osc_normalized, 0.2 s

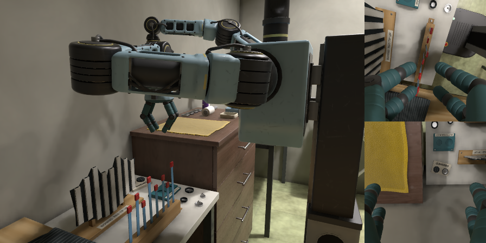R 567 -218 392, 0 0 -100, 0 100 0, 112, tips 19 -66 131, 19 66 131, -19 66 131, -19 -66 131. L 370 65 267, -1 0 -100, -97 -22 1, 23, tips 19 20 130, 19 -19 130, -19 -19 130, -19 19 130. Base. Camera -53 731 449, 45 -87 -21, -89 -46 -2

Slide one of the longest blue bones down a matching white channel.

[0.000, 0.000, 0.000, 0.000, 0.000, 0.000, -1.00, 0.000, 0.000, 0.000, 0.000, 0.000, 0.000, 0.000, 0.000, 0.000, 0.000, 0.000, 0.000, -0.003, -0.073, -0.075, 0.007, -0.010, -0.078, 0.48, 0.000, 0.000, 0.000, 0.000, 0.000, 0.000, 0.000, 0.000, 0.000, 0.000, 0.000, 0.000, 0.000, 0.000, 0.000]
